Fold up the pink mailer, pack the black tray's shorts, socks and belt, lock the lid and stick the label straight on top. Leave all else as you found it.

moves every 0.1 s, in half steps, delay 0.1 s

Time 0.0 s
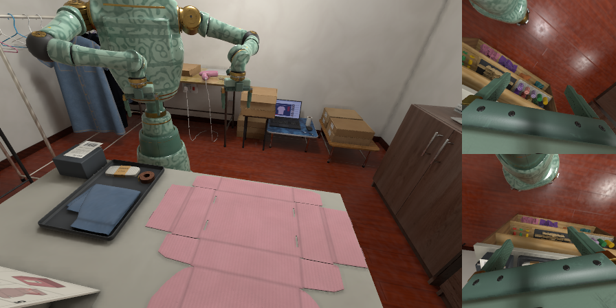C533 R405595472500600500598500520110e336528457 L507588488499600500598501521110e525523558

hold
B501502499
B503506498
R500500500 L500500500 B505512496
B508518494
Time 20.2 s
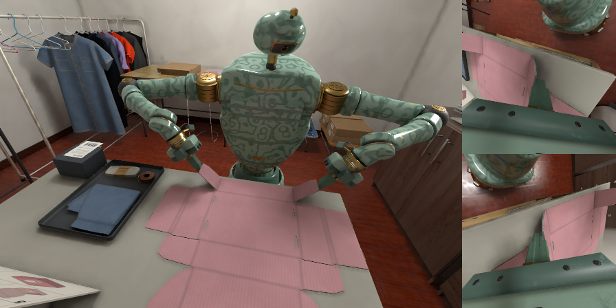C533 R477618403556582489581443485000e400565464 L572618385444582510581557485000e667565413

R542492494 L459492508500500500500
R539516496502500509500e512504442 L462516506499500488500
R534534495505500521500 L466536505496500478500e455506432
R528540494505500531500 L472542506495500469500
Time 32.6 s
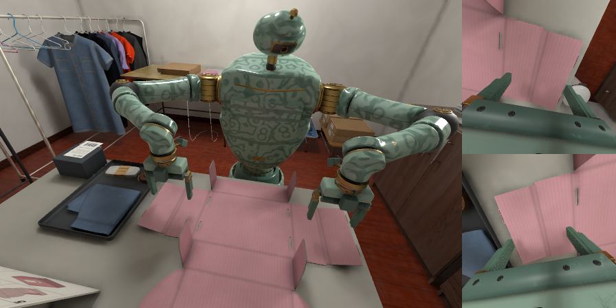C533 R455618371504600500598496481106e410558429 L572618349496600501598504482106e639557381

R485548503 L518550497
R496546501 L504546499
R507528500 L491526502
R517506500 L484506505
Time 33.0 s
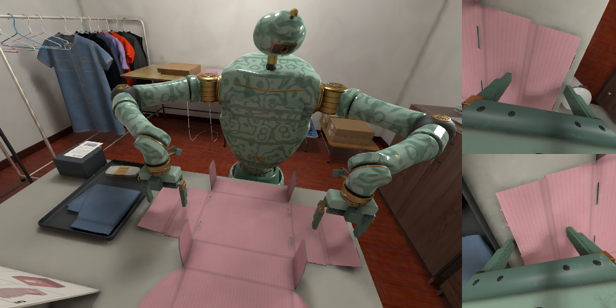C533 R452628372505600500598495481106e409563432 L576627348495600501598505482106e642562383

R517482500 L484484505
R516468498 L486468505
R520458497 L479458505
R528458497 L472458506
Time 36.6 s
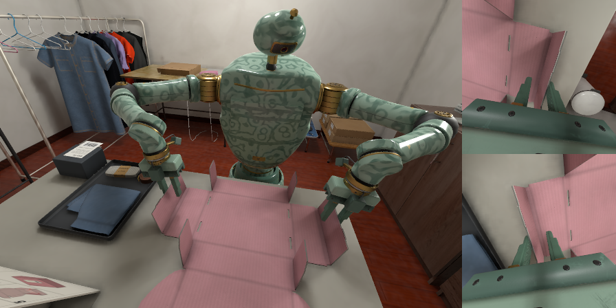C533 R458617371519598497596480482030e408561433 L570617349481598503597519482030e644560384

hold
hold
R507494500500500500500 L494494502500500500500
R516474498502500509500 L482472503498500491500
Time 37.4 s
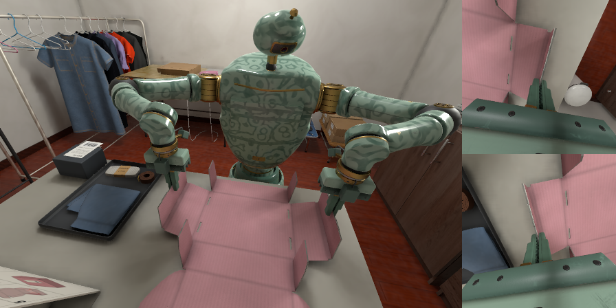C533 R460609370504600499598496481003e412554426 L567608350496600500598504482003e636552380

R567460490504500522500 L434460511496500478500
R529492496 L470492507497500490500
R485522503 L516522498
R465542506498500491500 L536542496502500509500
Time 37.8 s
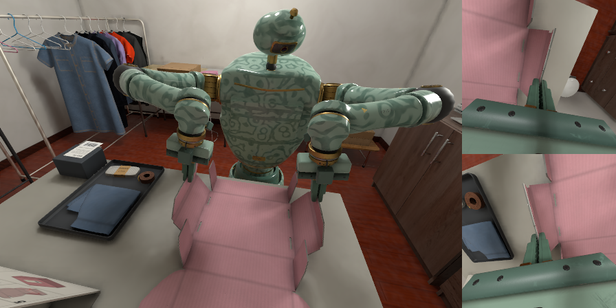C533 R471600368487599503597513481004e423543415 L557599352513599498597487482004e620541375

R468546507497500490533 L532544496502500509533
R484532505 L516532498
L504514502502498506500
hold
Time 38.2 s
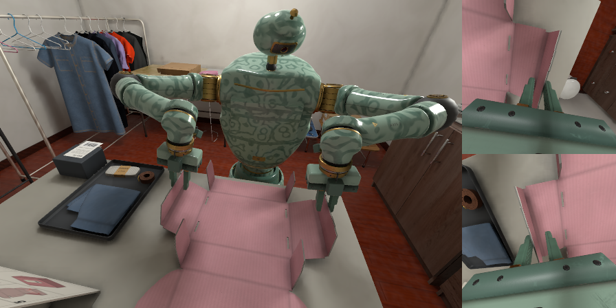C533 R464608370491600502598510482037e417550420 L564608350510599498598489481035e627547376

hold
hold
hold
R503454500 L496454501
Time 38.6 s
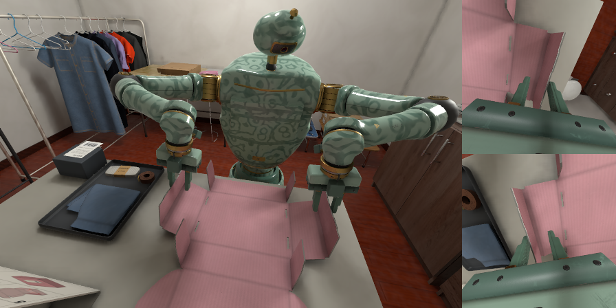C533 R464608370492600501598508481036e417550420 L564608351509600498598491482036e628547376

R513418501500496500500 L491416504500506500500
R543432498502472499500 L485430523501528502500
R575476494503448498540 L481476541503552500540
R589504489503436498540 L479500545504564502540
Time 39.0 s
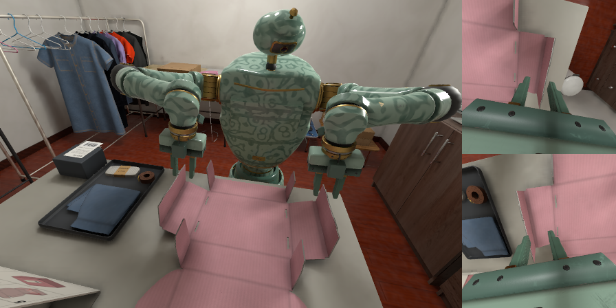C533 R470596369492600501600508495039e420543419 L562596354508600498595492469036e627541377

R590514491502434496540 L478502548504566502540
R587524493502434496534 L481504551504566502535
R583536491502434496500 L484508552504566502500
R579544489502434496500 L487512549504566502500
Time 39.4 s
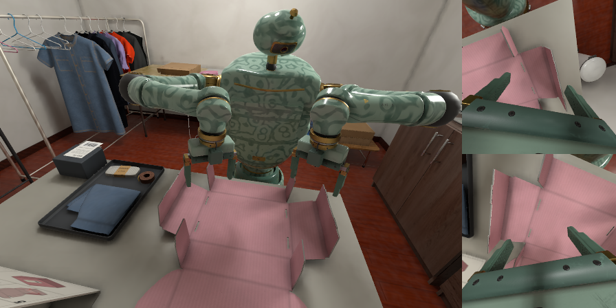C533 R488600367494600500591505542110e430547408 L558597364505600497569494428110e627543377

R577546490500434497500 L488514551504566502500
R576548491499434496500 L491514552504566502500
R577548490501434494500 L492516550504566502500e501538494
R577548490502434496500e561568475 L492518550504564502500
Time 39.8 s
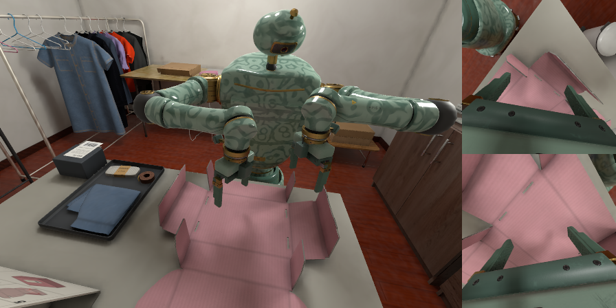C533 R505610364497600499560502580110e441558399 L556600375502600497527497404110e627548376

R573546491500438497500 L493516548504562502500
R555536494500454497500 L493512538504548502500
R534522495499470498500 L495506524503530500500
R518512497499482498500 L498504514501516502500
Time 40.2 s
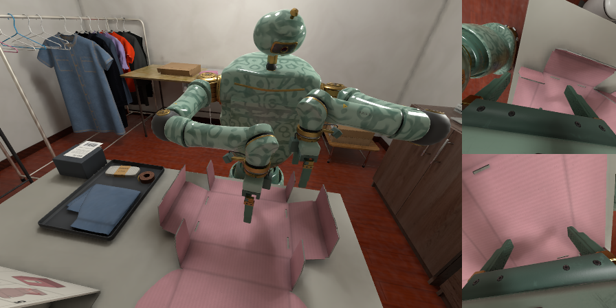C533 R518619362500600500525500597110e453569395 L555603383500600499488499401110e626555375

R510506500499490498500 L499502508501508502500
L499500506500504500500
R501500502
hold
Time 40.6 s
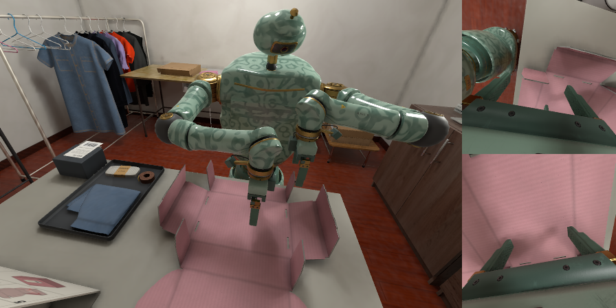C533 R520620362500600500518500598110e456572394 L554603385500600499482499402110e626557374

hold
R497520500 L497526500
R495540496 L493554500
R494550495 L490568500
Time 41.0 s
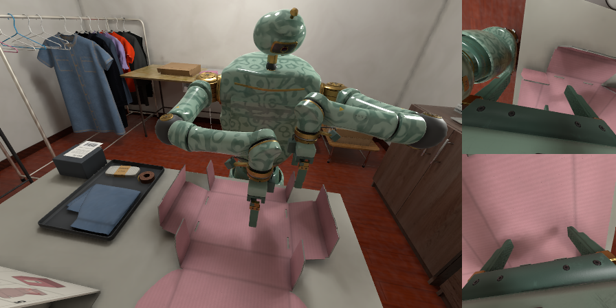C533 R520623362500600500518500598110e456573395 L554607385500600499482499402110e626558374

R495548496 L492562499
R496536501 L496538501
R497520500 L499510498
R497516500 L497490485
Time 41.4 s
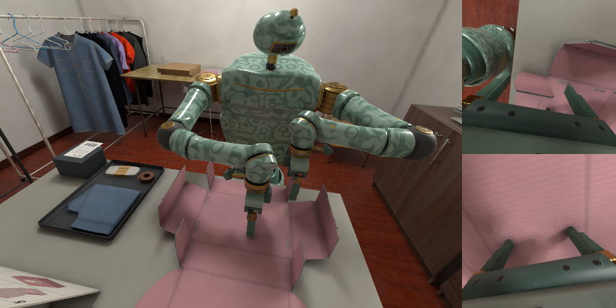C533 R519631361501600500518500598110e455579396 L552617384500600500482500402110e624567374

L492478466e496494498
L490470453
L490464446
L489468438
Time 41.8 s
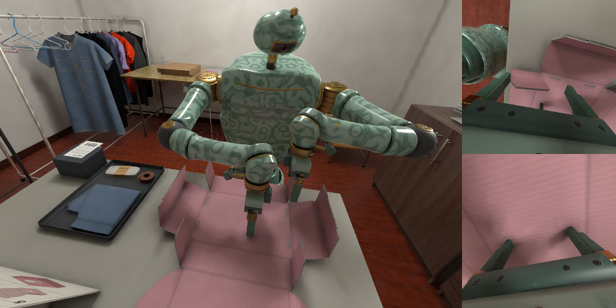C533 R519631361501600500518500598110e456579396 L551614379500600500482500402110e623566374

L489478431
L489490428
L489500428
L490512433
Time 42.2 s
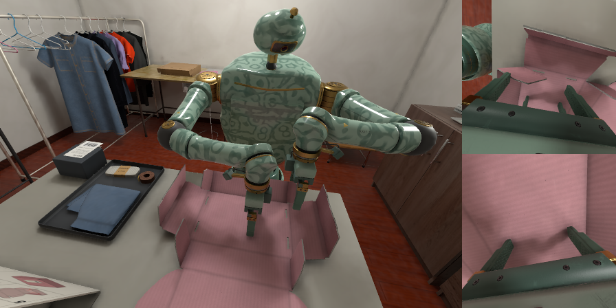C533 R519631361501600500518500598110e456579396 L548608365500600501482501402110e620563372

L489520438
L491526447e482532496
L492530456
L495528474
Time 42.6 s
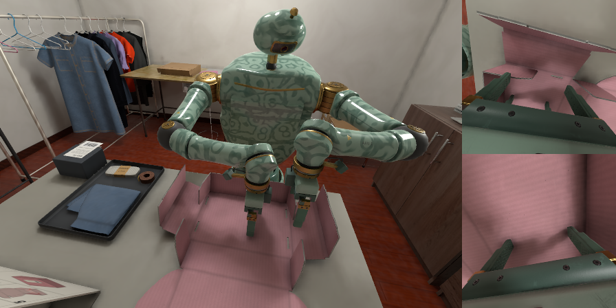C533 R519631361501600500518500598110e456579396 L546611353500600501482501402110e616566371

R497508500 L499522488
R497470500
R498424501 L500514503
R502392509
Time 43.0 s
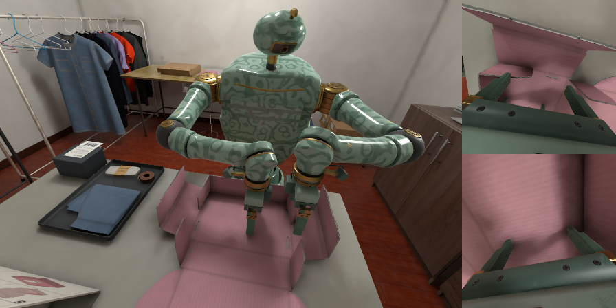C533 R518627361500600500519500598110e455578396 L545613350500600501482501402109e614569371

R504394519e495426494
R508424548504500499500e492444499
R514464577509500498500e488468501
R511526569510500500500e492512503
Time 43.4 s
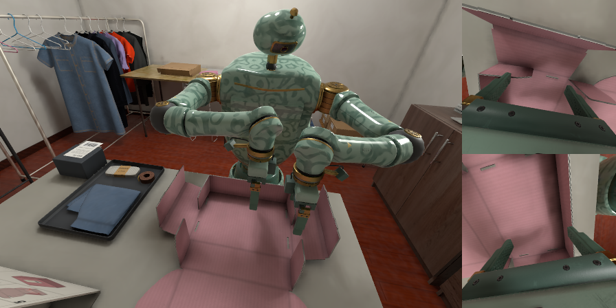C533 R520608368501600501519499598110e453563394 L545613350500600501482501402109e614568371

R504574536510500500500e498554504
R500592500
R496588478504500499500
R497566480 L501512502
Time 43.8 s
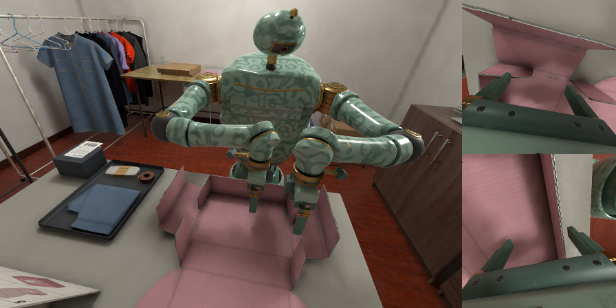C533 R521622373501600507519493598110e453571395 L545613351500600501482501402109e614569371

R500546493
R500528497
R500518500 L500506500
R500518500 L499476488
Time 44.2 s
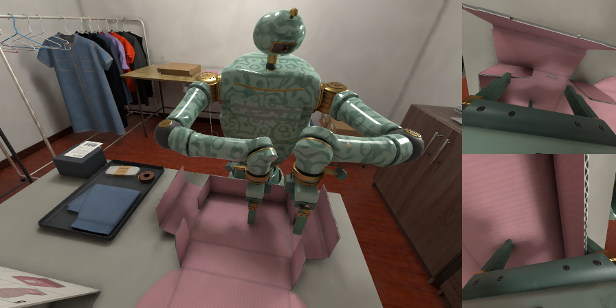C533 R520630371501600506519494598109e453578396 L545613351500600501482501402109e614569371

L497444470
L493444440
L488470417
L484492405
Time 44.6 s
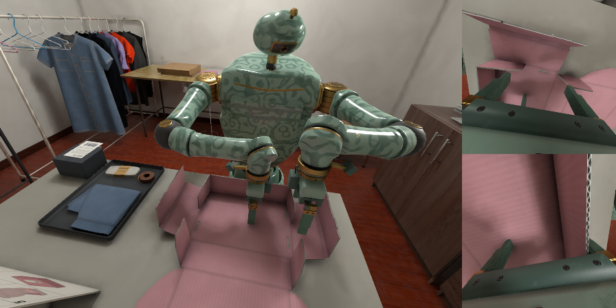C533 R521630371501600504519496598110e453579396 L544604342500600500482500402110e612563370

L486498406
L491500427
L494502452
L495502474
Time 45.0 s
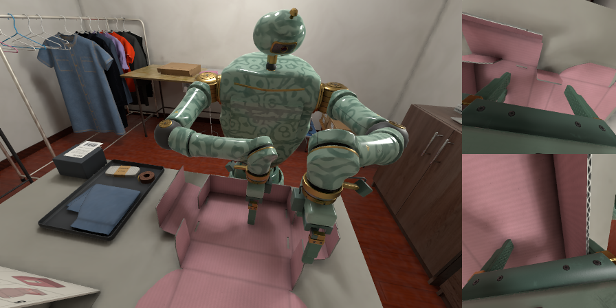C533 R521630371501600504519496598110e453579396 L542603326500600500482500402110e599562369

L497502485
L498502491
hold
hold
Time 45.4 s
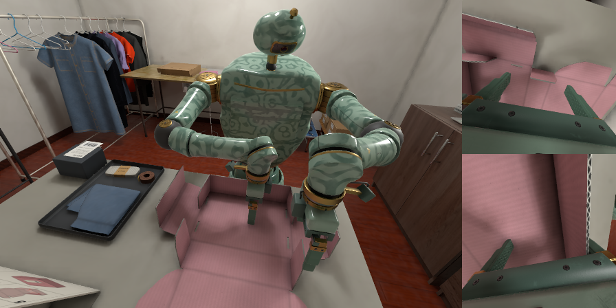C533 R521630371501600504519496598110e453579396 L541603323500600499482499402110e596562368

hold
hold
hold
L500502497
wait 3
L500528497
L500554497
